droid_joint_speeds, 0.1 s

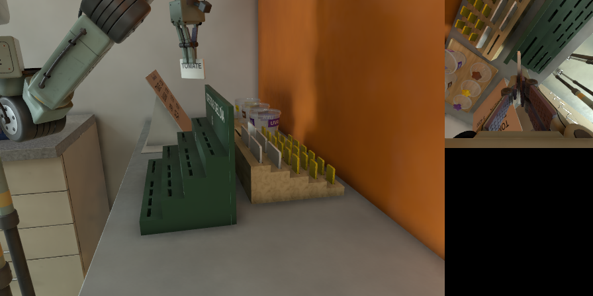R joints 59 124 -63 93 -53 109 122, 643 4 329, 2 0 -100, -95 -31 -2, 4. Torso joints 618. Base. Camera 268 -890 359, 44 85 -30, 88 -47 -4

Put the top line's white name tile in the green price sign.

[0.26, -0.15, 0.04, 0.21, -0.12, 0.01, 1.08, 1.00, -0.018, 0.000, 0.000, 0.00]
